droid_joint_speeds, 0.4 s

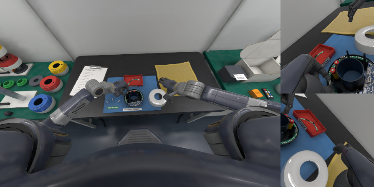R joints 75 74 -116 127 34 -52 50, 382 -177 826, 0 1 -100, 94 34 0, 96, tips 15 -37 106, 21 130 107, 4 130 108, -13 131 104, -30 123 86. L joints 69 46 -103 111 49 -53 15, 412 77 795, -9 -25 -96, -84 54 -6, 1, tips 16 -36 124, 15 -60 126, 7 -44 65, -10 -42 58, -22 -41 52. Torso joints 528. Base. Head -3 62. Camera 97 -4 1370, 47 -2 -88, -5 -100 0

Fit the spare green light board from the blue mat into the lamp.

[-0.04, -0.08, -0.04, -0.01, -0.10, -0.05, 0.04, 0.00, 0.000, 0.000, 0.000, 0.000, 0.000, 0.000, 0.000, 0.000, 0.000, 0.000, 0.000, 0.000, 0.000, 0.000, 0.000, 0.01, -0.01, -0.02, -0.01, 0.00, 0.02, -0.01, 1.00, 0.005, -0.024, -0.010, 0.005, 0.023, -0.009, 0.000, 0.000, 0.003, 0.000, 0.001, 0.003, 0.001, 0.000, 0.002, 0.000, 0.000, 0.000, 0.000, 0.00, 0.00]
